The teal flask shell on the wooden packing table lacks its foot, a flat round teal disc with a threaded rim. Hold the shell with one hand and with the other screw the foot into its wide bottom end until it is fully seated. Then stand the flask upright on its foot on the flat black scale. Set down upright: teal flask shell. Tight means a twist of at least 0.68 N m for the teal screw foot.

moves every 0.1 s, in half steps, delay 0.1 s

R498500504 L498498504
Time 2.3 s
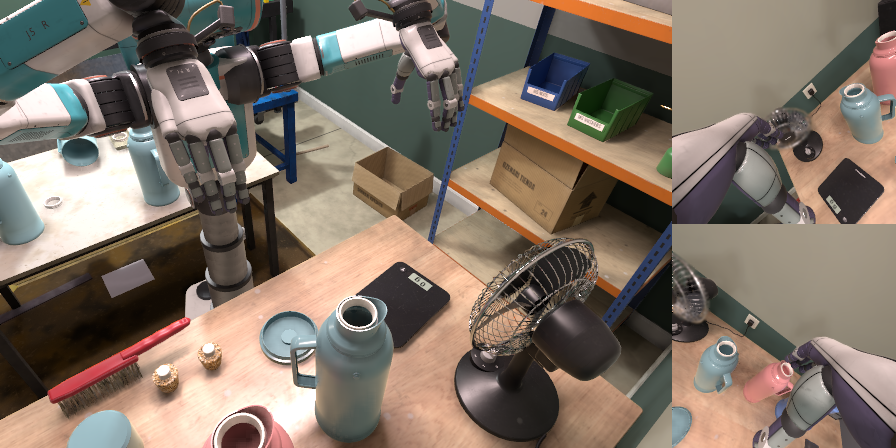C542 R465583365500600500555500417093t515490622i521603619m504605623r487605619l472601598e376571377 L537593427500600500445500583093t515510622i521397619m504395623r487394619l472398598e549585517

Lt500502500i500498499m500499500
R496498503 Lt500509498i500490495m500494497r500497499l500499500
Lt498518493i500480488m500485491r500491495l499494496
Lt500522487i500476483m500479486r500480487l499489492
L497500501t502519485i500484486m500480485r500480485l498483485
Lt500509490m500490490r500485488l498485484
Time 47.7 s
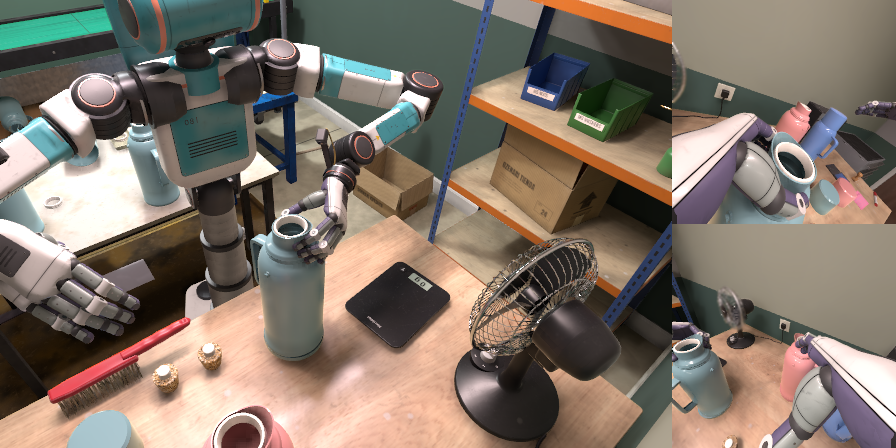C542 R426613346531586541580500440093t515463605i521630599m504632603r487632599l468624576e340624382 L484638395420538453449500586060t515496623i521424623m504418623r487411620l472405602e552625510

R500504509502502496500e530532492 L497492501
R505510513506502492500 L498484504
R508518521509504485500 L498476504502498501500l500502501
R510526529513506477500 L503466504502496501500e503472488
R511532534518508475500 L510458502503492504500
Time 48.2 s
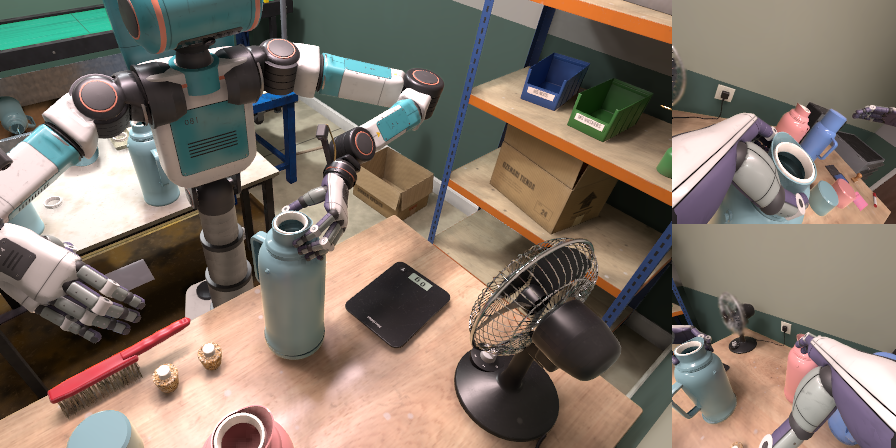C542 R428616349537582544579497439093t515463605i521630599m504632603r487632599l468624576e343633383 L484635394421538452449500586060t514496623i521424623m504418623r488411619l472407603e552623510

R512534535521510474500 L520454500506486507500
R514532535524510474500 L529452500510480511500t502466493l500502501
R512532535524510474500 L538450500511476514500
R511532532524510474500 L545452499512470517500
R511532532525510474500 L550454497516466518500
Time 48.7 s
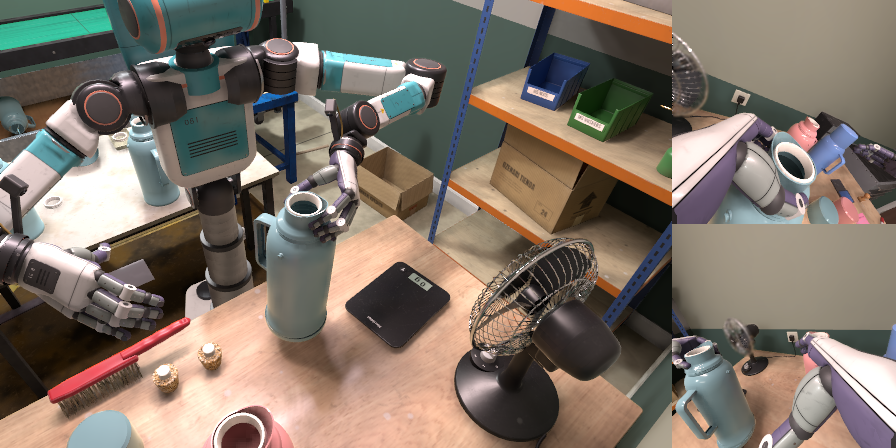C542 R432623357557563553572491431093t515463605i521630599m504632603r487632599l468624576e336647395 L490624394425536445438491578060t514496623i521424623m504418623r488411619l472410604e553616511

R511532532526510477500 L555456497517464519500l500502501
R512530530526510477500 L554456499517462521500
R512528530526512477500 L551460500516464523500
R512528530525512479500 L548462501513466524500e500476480
R513526528525512479500 L547464503511466527500m500512498l500502501e500476482
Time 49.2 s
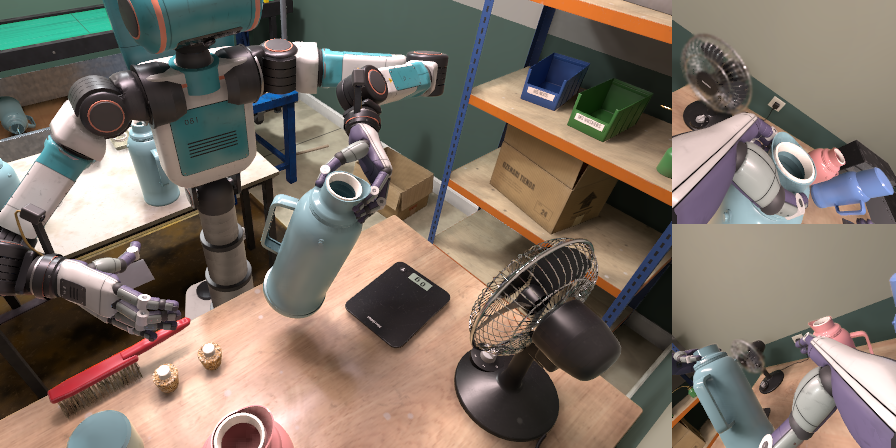C542 R437632365576530557561494421093t515463605i521630599m504632603r487632599l468624576e337665410 L507611392442533426419465548060t514495623i521424623m504418623r488411619l472413605e553609509

R514522527525512479500 L544468505509466528500
R518514524527512480500 L539474507507468532500
R521506521527512480500 L537476511506470534500
R524498516527514480500 L535476510503472535500t504466493r500507500
R526492515527514480500 L534478512501470536500
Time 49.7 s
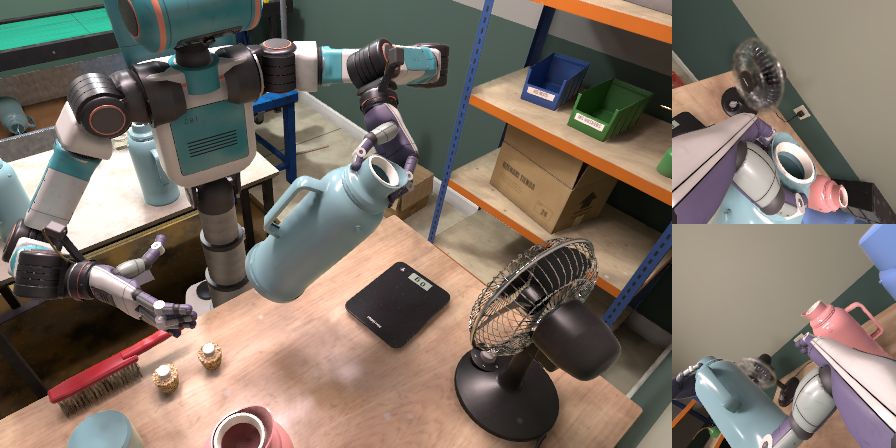C542 R443636371586500551551503414093t515463605i521630599m504632603r487632599l468624576e341677425 L520603392459526413423439519060t514495623i521424623m505418623r488411619l472413605e553604508

R527490513526514482500 L534478512503470537500
R525488512524514482500 L531478510503474532500e500514476
R519490511520512485500 L522482506501480525500e500558449
R516494508517510488500 L515488505501484521500e495588427
R514494507516510490500 L515490505500486518500e487588421
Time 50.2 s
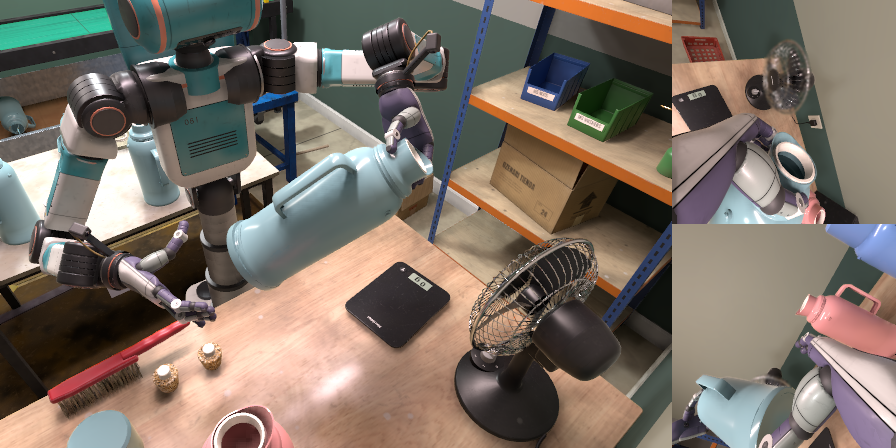C542 R450632374589474536541516410093t515463605i521630599m504632603r487632599l468624576e347683432 L530598394476518405442419500060t514495623i522424623m505418623r488411619l472414605e553609504

R515492509516510490500 L515488505500486518500e480580420
R517492510517512488500 L516488508500486518500e472572414
R515492509516510490500 L513490506499488515500e471556426
R510494507512506493500 L507494503499490511500e476534447
R505496504506504496500 L501494503499494506500e486518469
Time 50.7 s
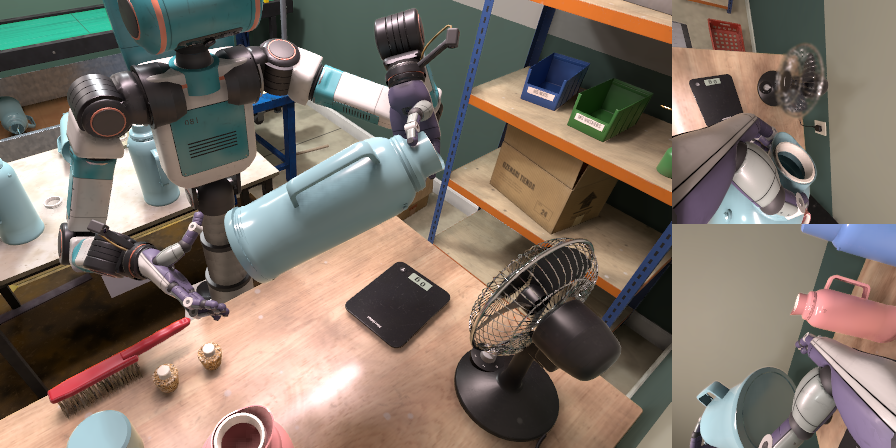C542 R455630374589460522534526410093t515463605i521630599m504632603r487632599l468624576e357689439 L535595395485516402456411492060t514495623i522424623m505418623r488411619l472413605e548628485

R500498504501502498500
R498498504 Lt505467493
hold
hold
hold
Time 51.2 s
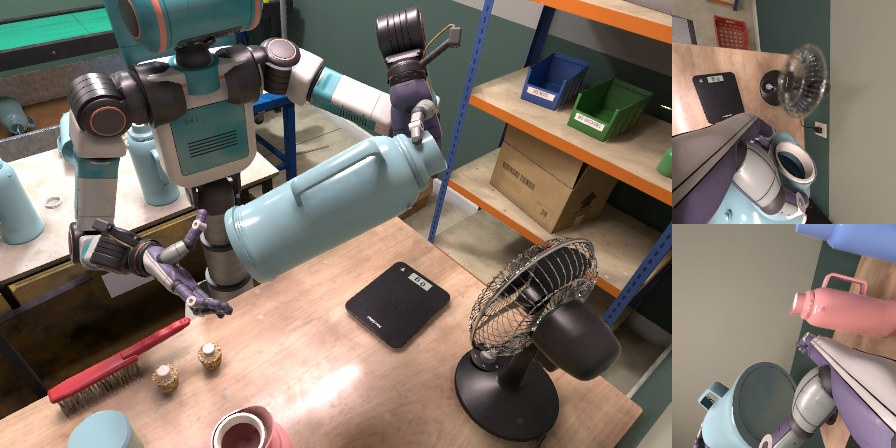C542 R456630375588458520533528410093t515463605i521630599m504632603r487632599l468624576e360690441 L536595395488516402458410491060t515495623i522423623m505418623r488411619l472414605e546630482

hold
L498496504
R497500501
hold
L499498502
hold
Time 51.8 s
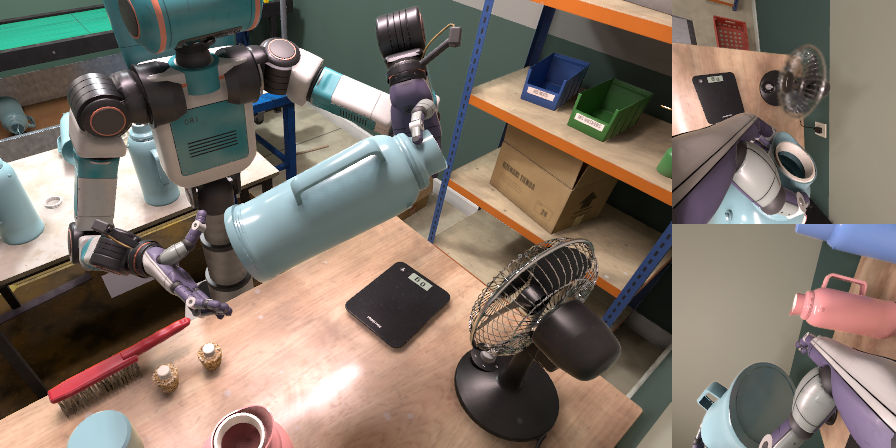C542 R456630374589458520533528410093t515463605i521630599m504632603r487632599l468624576e360690441 L536595395488516402458410491060t516495623i522423623m505418623r488411619l472414605e546630482

hold
R498498504498502499500
R500496504492504498500
R502496505485506495500
R504496506477512493500
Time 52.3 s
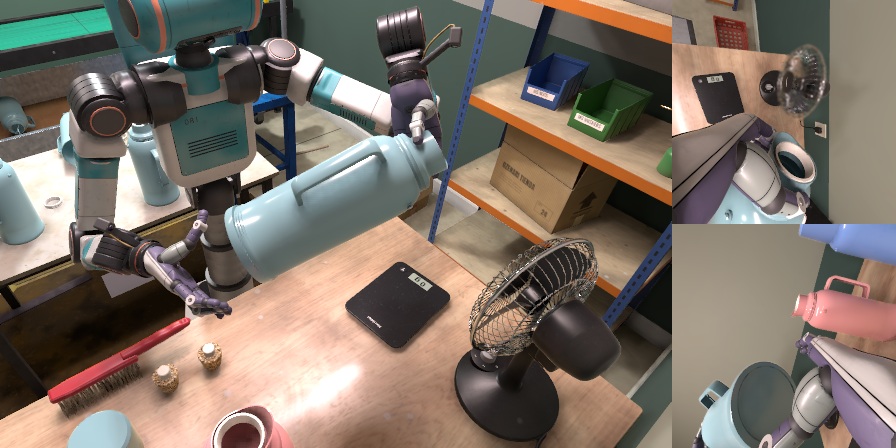C542 R456630375588458520532524408093t515463605i521630599m504632603r487632599l468624576e360690441 L536595394488516402458410491060t516495623i522423623m505418623r488411619l472414605e546630482

R506494507467516491500
R506494510461518488500 L498496504498500504500
R507494508459518487500 Lt502467493l500502500
R508494506461520488500e433448398
R505496504460522490500e453446398 Ll501500500
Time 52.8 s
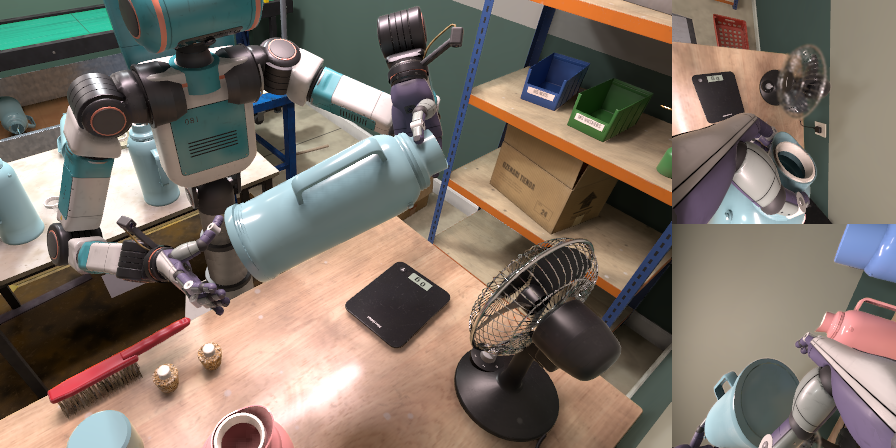C542 R459628376587456521517489402093t515463605i521630599m504632603r487632599l468624576e353687437 L536595395487515402458410491060t515495623i522423623m505418623r488411619l473414605e546630482

R506494507459520489500 Ll500496499
R506490510461518488500
R505492509466516488500 Ll499500500
R503494508473512492500
R501496507482506496500
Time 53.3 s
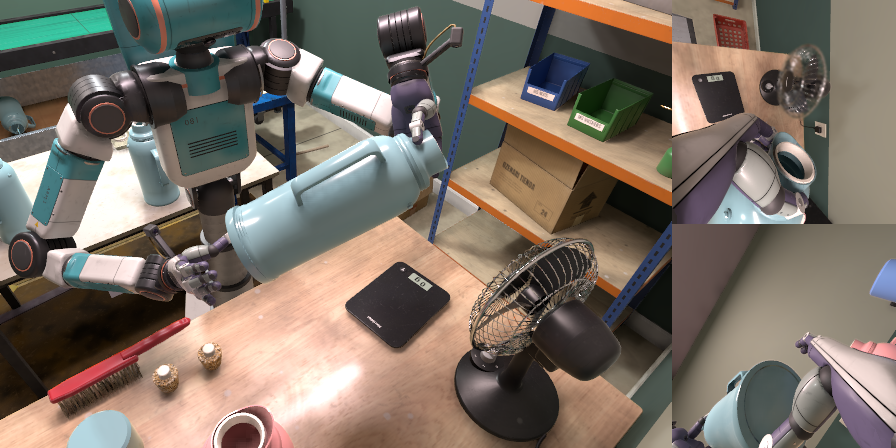C542 R461627378587455521497454411093t515463605i521630599m504632603r487632599l468624576e347678420 L536595394487515402458410491060t514495623i522423623m505418623r488410619l472411604e546630482

R500496504492504498500
R498496504 Lt505468493m499512498l500499500
R498498504
hold
hold
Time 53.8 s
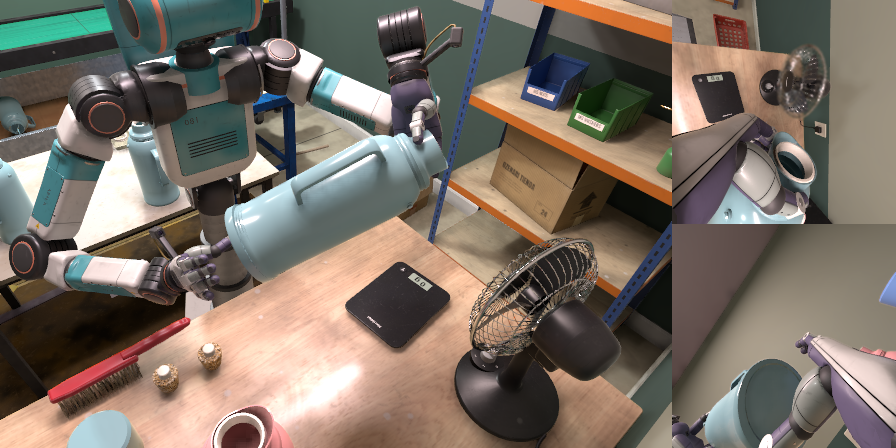C542 R461627378587455521494449414093t515463605i521630599m504632603r487632599l468624576e348678418 L536595394487515402458410491060t515495623i522423623m505418623r488410619l472411604e546630482

R503498504t500501500r500499501l501499502 Ll500502500
R509498504499500497500t500503503i500499502m500499501
R514498507t500501500r500499501 Ll499500500
R519496507502500496500t500499499 Ll500495499
R521494508
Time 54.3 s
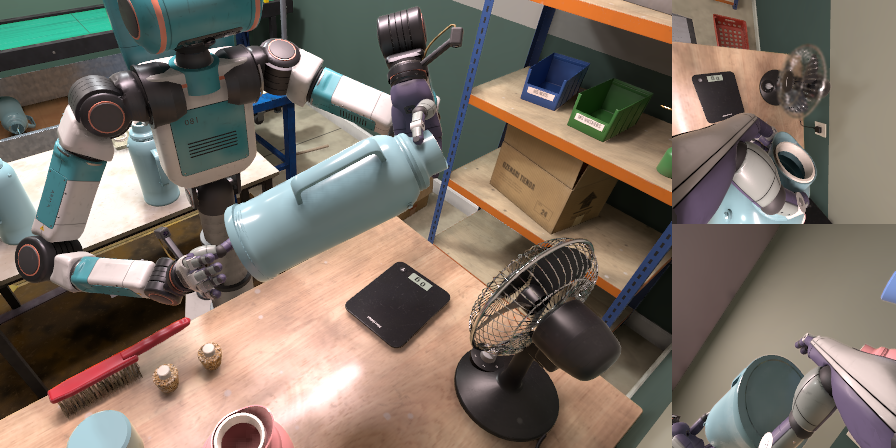C542 R464627378586454521494449414093t515465606i521629600m504631604r487631600l469623578e350679418 L536595394487516402458410491060t515495623i522423623m504418623r488410619l472412604e546630482

R520494509 Ll500498499
R514494507
R509494504
R505494504 Ll500497499
R502496505 Ll500490495
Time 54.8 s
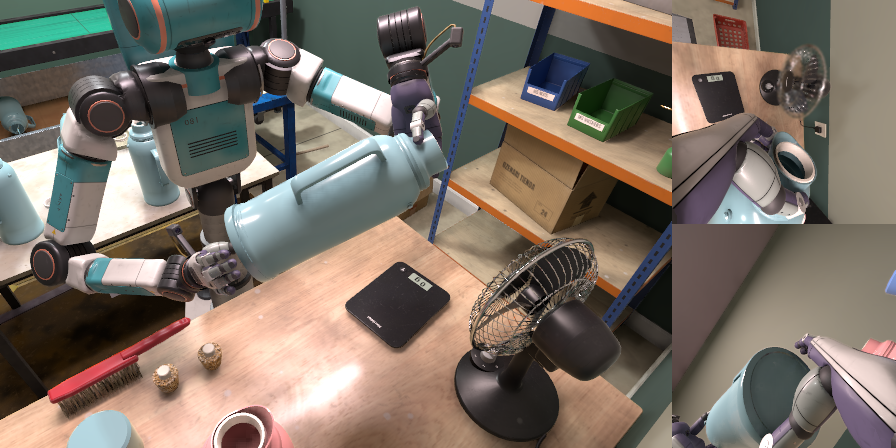C542 R468626379586453520493450414093t515464606i521629601m504631604r487631601l469623578e357682419 L536595394487515402458410491060t515495623i522423623m504418623r488411619l472409603e546630482

R500496504 Ll500496498
hold
Ll500499500
Ll500494497
Rt500502501i500496503m500499501r500498502l501498502
R496494503t500505504i500493506m500496505r500495505l501496505 Li498523496l500498499
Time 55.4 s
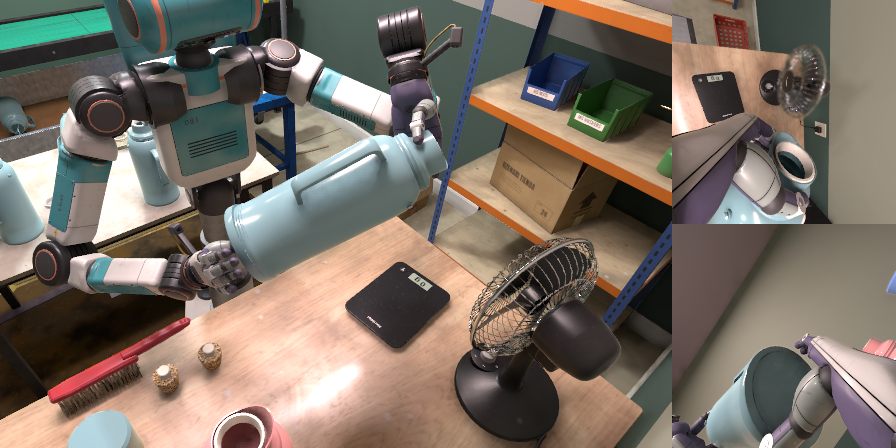C542 R469625380586453520493450414093t515464606i521629601m504631604r487631601l469623578e357683419 L536595394487515402458410491060t515495623i522423623m504418623r488411619l472402600e546630482

R495490502499500502500t501508507i500490508m500492507r500492507l502494508
R495490502t501510509i500489509m500490509r500490508l502493508
R496494503497500501500t500511508i500495504m500489509r500489508l502493508
Rt500507505i500498500m500500499r500495504l501496504 Lt503468493l500501501
R500500504496502498500t499501500i500498500r500499500
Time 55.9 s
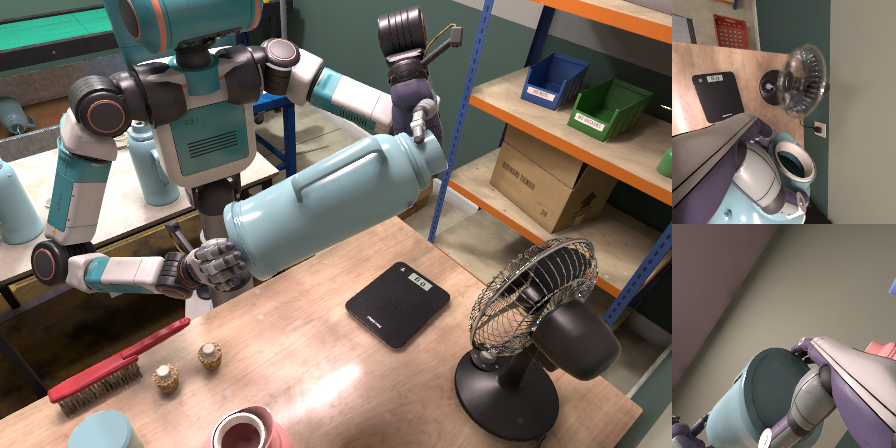C542 R468624379586454521494449414093t516471612i521621609m504624612r487621610l471614588e357682419 L536595395488515402458410491059t516494623i520423623m504417623r487411619l472399599e546630482

R502498505495502497500t499499497r500498501
R500498504494502499500t498499497m500499500r501498501
R498498504494502499500t498504501i500495504m500497503r501500500l500498502 Lt502469493r500508501l500501501
R500498504494502499500
Ri500496503
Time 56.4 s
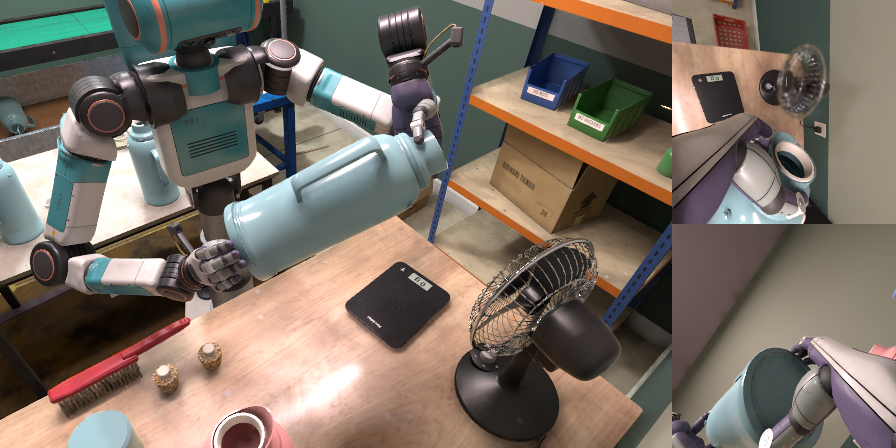C542 R468624380586454521491446416093t515469609i521621608m504624610r487620610l471612590e357682418 L536595394487515402458410491059t515494623i520423623m504417623r487410619l472400599e546630482

Rm500498501 Lr501506500l500501501
hold
hold
R498498504496502500500t499506504i501495502m500497501 Ll500501501
R498500504492504498500
R498500504488506497500r500499501
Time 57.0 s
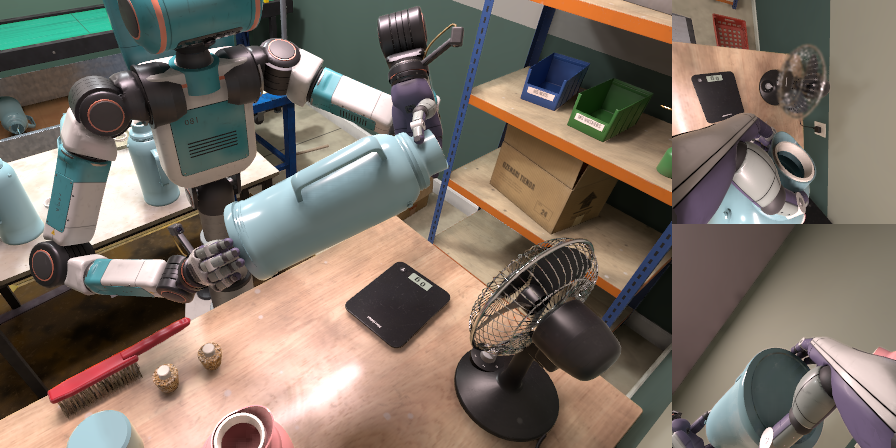C542 R468624380587454520490444418093t515471610i521620609m504623611r488621610l471611592e357682417 L536594395487515402458410491059t515494623i520423623m504417623r487410620l472402601e546630482

R498500504484506497500 Lt502469493r500507500l500501501
R498500504478508494500
R499500502478510494500i500496503r500498501
R500498504486508498500 L496498503l500502501
hold
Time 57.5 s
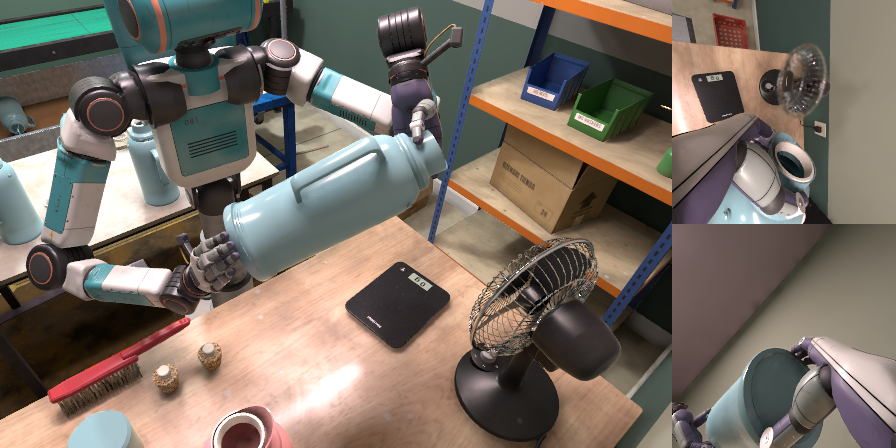C542 R468625380586454521481432429093t515471611i521620609m504623611r487620610l471611592e358680414 L536595394487515402458409491059t515494623i520423623m504417623r487410619l472404601e546630482

hold
hold
R501498503492502498500 Lt502469493l500502501
R501500503485506495500
R501500503472514493500
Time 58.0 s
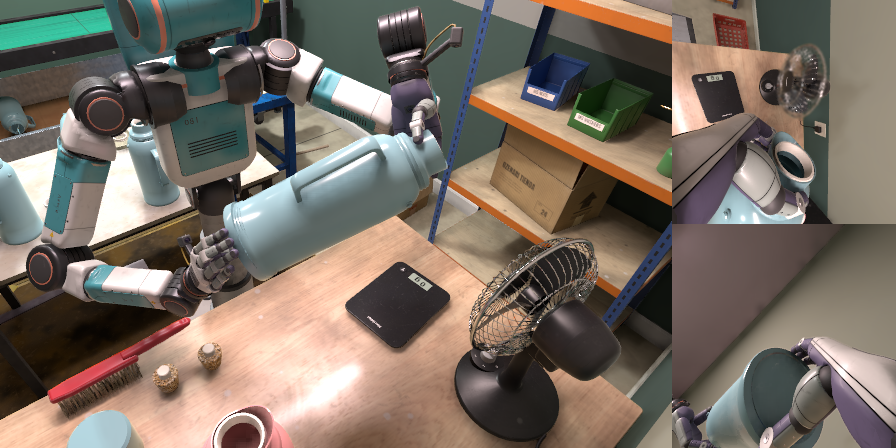C542 R468625380586454522479429433093t515471611i521620609m504623611r487620610l471611592e358680413 L536595395487515402458409491059t515494623i520423623m504417623r487410619l472406602e546630482

R500500504460520490500
R500500504449524487500 Lt501469493l500502501
R503500504442528486500
R504500502440530487500
R504500502441530485500
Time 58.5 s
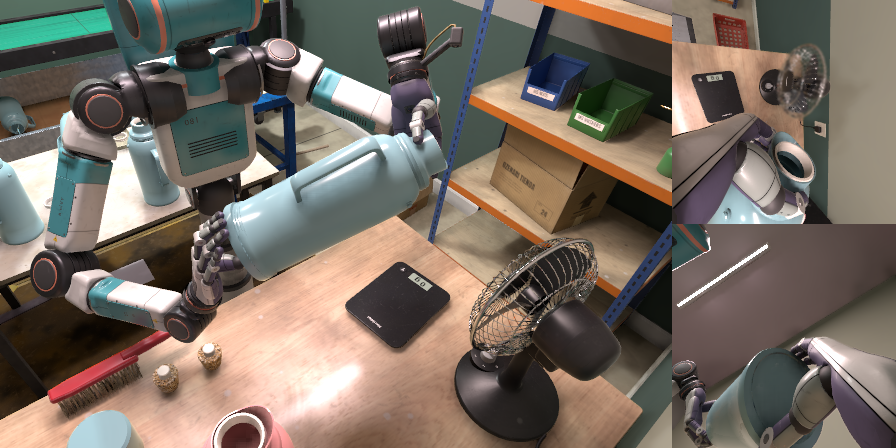C542 R468626380586455522460412475093t515471611i521620609m504623611r487620610l471611592e364678407 L536595394487515402458409491059t515494623i520423623m504417623r487410619l472409603e546630482

R503500504445526485500i500496502r501497501 Ll500502501
R503500504452522489500
R504498502466516493500
R501496503480510495500t499506503r501499500
R501496503490506498500 Ll500502501
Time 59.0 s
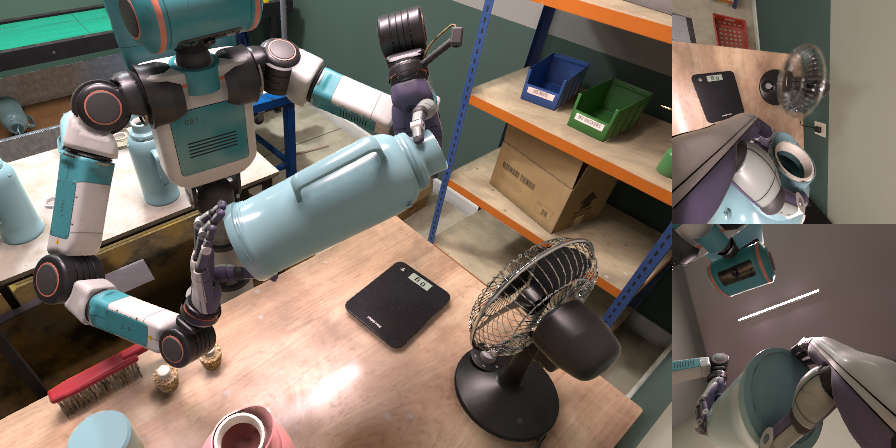C542 R469626380587456523451415521093t515471611i521620609m504623611r488620610l471611592e370675400 L536595394487515402458409491059t515494623i520423623m504417623r487410619l472411604e546630482

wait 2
Rt499504502i500497501m500498500r501500500
Rt500501501i500499500m500499500r500500501 Li500523496l500502501
Rt500500499i500501500m500501500r500501500
R500496504t500500499i500501500m500501500r500500499l500501499
Rt500499499i500501499m500501499r500501499
Ri500501499m500501499r500501498l500502498
Rt500497498i500503497m500503497r500503497l500503497
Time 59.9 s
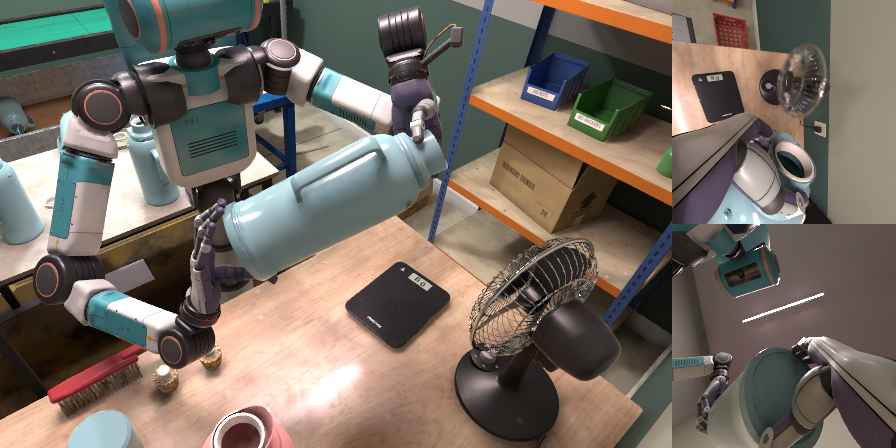C542 R469626380587456523451416524093t515469609i521622608m504625610r488621609l471611591e370674400 L536595394487515402459409491059t515494623i521423623m504417623r487410619l473414605e546630482

Rt500495497i500505495m500504496r500505496l499506494
Rt500495496m500503497r500505496l499506494
Rr500504497l498505494
Rl498505494
R497498505l499503496
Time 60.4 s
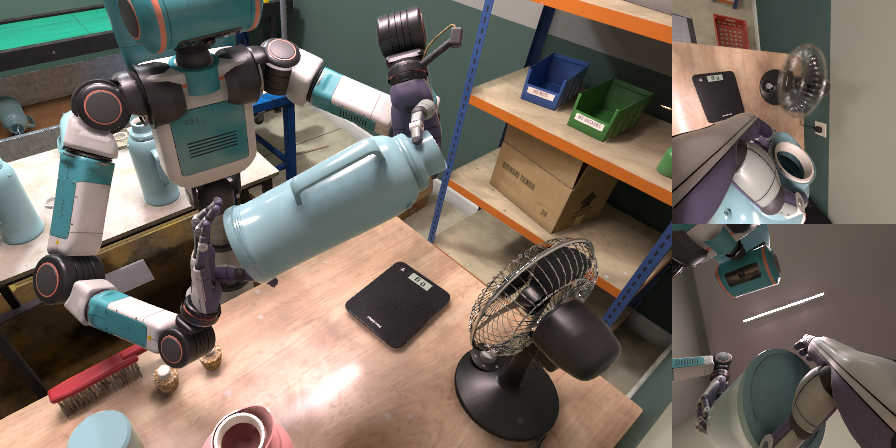C542 R469626380587456523451416524093t515463605i521627602m504629606r488627604l470618584e370674400 L536595394487515402458410491060t514494623i521423623m504417623r487410619l473413605e546630482

R494498508500502500500i500499500r500501500
R492498512502504501500t501500500
R492498512t500501500
Rt500501501
Rt500502501
